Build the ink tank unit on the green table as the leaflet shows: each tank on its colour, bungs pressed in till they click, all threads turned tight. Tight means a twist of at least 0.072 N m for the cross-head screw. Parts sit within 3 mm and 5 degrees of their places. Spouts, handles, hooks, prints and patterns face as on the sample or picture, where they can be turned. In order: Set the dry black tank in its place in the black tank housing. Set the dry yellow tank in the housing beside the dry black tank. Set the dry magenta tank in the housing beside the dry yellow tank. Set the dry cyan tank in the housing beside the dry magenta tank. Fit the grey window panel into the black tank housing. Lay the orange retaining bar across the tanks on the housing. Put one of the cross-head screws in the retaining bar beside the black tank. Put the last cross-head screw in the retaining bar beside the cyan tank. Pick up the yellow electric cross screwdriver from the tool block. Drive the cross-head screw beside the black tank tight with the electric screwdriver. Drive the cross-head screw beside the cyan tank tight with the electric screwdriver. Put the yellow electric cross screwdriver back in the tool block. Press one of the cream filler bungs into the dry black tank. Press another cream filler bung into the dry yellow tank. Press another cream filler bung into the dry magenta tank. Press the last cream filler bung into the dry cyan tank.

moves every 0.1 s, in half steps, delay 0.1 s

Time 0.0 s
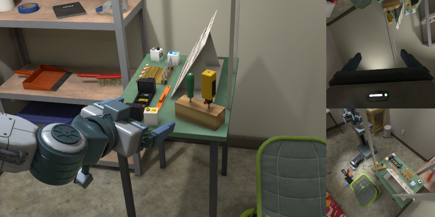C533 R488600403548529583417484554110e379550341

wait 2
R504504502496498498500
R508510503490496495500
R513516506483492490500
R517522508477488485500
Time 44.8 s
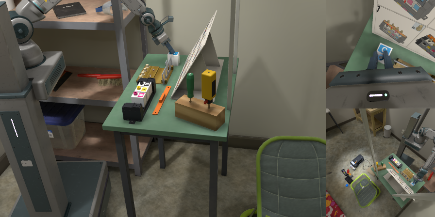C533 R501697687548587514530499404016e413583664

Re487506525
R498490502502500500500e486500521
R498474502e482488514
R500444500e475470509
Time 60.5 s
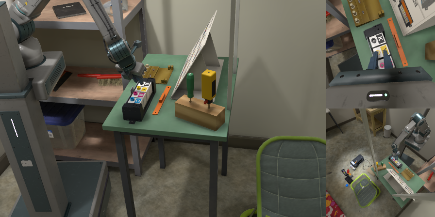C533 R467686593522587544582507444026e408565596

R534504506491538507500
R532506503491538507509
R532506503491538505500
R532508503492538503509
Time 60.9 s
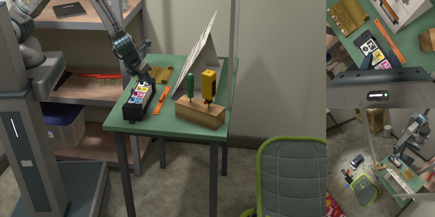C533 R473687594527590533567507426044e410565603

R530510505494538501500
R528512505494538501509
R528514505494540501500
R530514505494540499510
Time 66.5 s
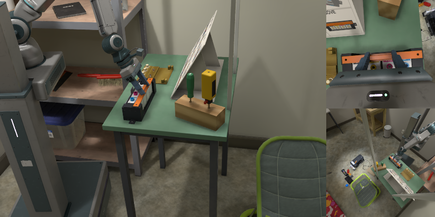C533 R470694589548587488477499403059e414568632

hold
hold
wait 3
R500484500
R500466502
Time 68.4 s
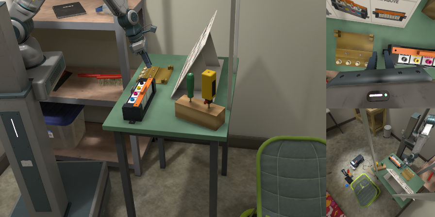C533 R474688634527596492501492400018e410563617

R505536599501472526500e555564494
R505540599503472527500e556572504
R506546593504474523500
R505554585504478521500e553586510
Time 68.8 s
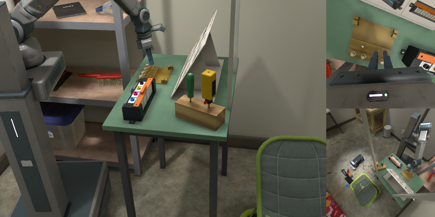C533 R475697656508600497524495403014e421577618

R503552561504484515500e544580501
R502544534503488510500e530560499
R500526514e514530502
hold
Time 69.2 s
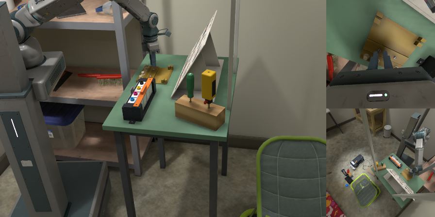C533 R476705664500600499533499406014e428589619

R500502502
hold
hold
R500506498
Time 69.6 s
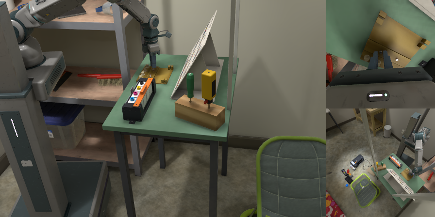C533 R475706665500600499533499406014e428590619

R498516498
R498524498
R498524500
R500518500
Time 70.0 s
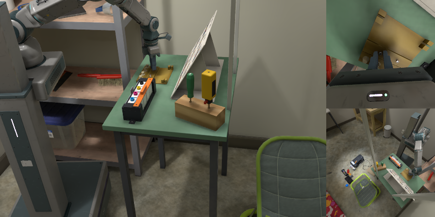C533 R475710664500600499533499406014e429592619

hold
hold
R500500500502500500493
hold
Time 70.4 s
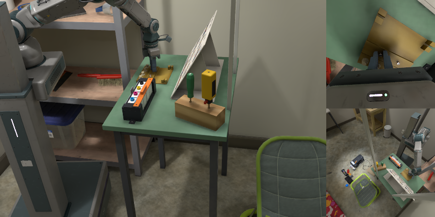C533 R475711665500600500533500406009e429593619

hold
R498500500
hold
hold
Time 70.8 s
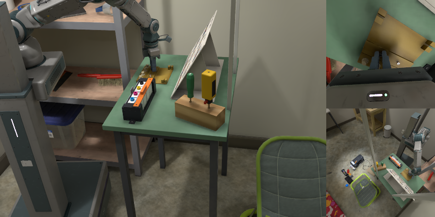C533 R475711664500600500533500406008e429593619

R500498500
R500484500
R500466496
R498448478500504500500
R499440454498508500500
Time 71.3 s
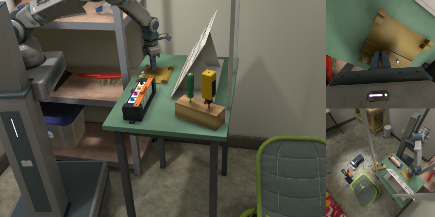C533 R475707664500600500533500406008e428589617

R498440427498514500500
R496446411500516500500
R495454399500518500500e466464422
R496460393500520500500
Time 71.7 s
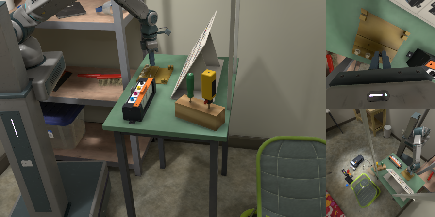C533 R475694646500600500522499402008e421579604

R496468391500520502500
R496474393500520502500
R495488399500518500500e471490436
R498498407500514500500e477504437
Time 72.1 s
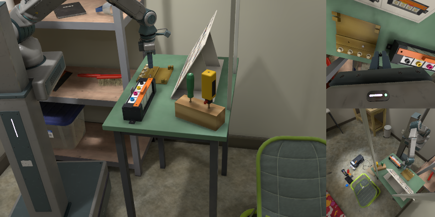C533 R474689625500600500508500400008e414575591

R499512434500510500500e489512455
R500520462
R500516486
R498508496
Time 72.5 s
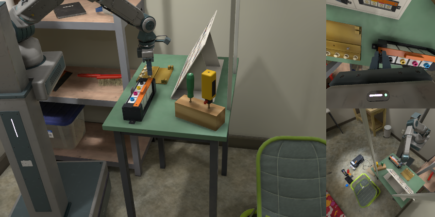C533 R474692615500600500504500400008e413577584

hold
hold
R500504502
R500506502500502500500
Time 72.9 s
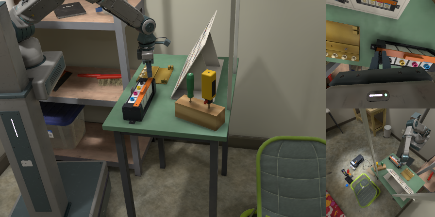C533 R474692615500600500504500400008e413577584

R500510502
R500510502
R500510500
R500510500
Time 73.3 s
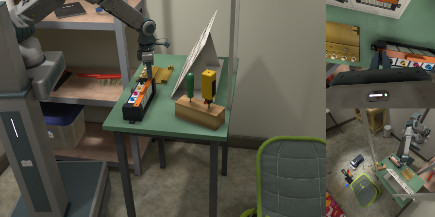C533 R474694615500600500503500400008e414578584

R500510500
R500510500
R500506500
hold
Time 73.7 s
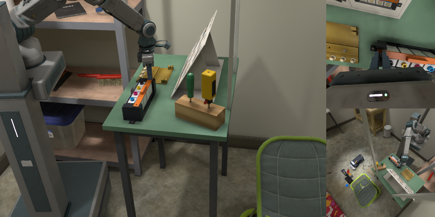C533 R474696615500600500503500400008e415580584

hold
R500500500500500500512
hold
hold
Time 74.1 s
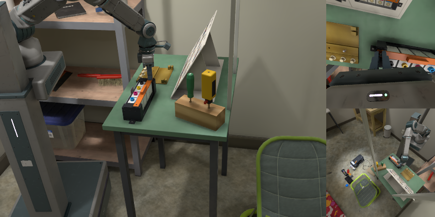C533 R474696615500600500503500400020e415580584

hold
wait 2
R500486500
R500472504
R497466524500494500500
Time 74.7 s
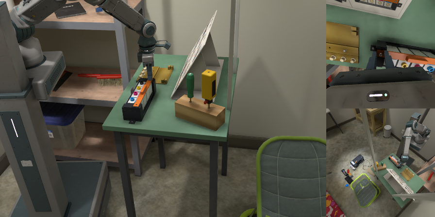C533 R474694616500600500503500400020e414578584

R497474548500490500497
R496496576500484500500
R496518594500478500496
R495536600500474500500
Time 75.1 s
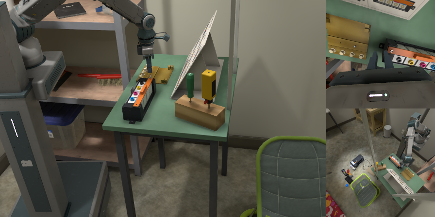C533 R473692629500600500514500401014e416578590

R495544596500474500500
R495550584500476500500
R496550570500480500500
R499542548500488500500
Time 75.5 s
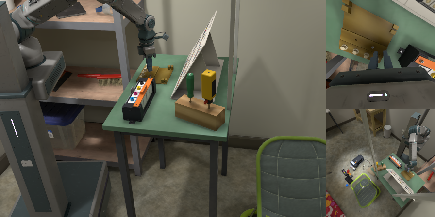C533 R472702646500600500530500405014e424585600

R499532526500492500500
R499518510
hold
hold
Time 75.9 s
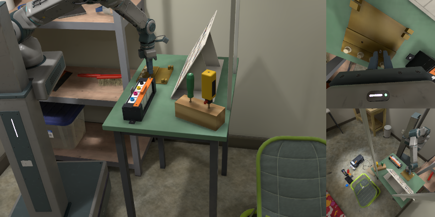C533 R472706650500600500534500406014e426589603

hold
R500510500
R500518500
R500524500
R500522500
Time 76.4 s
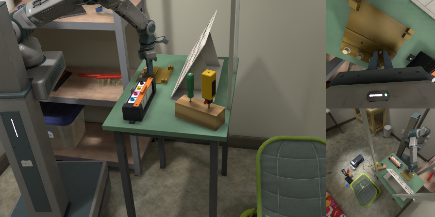C533 R472709650500600500533500406014e427591603

R500514500
R500506502
hold
R500500500500500500493
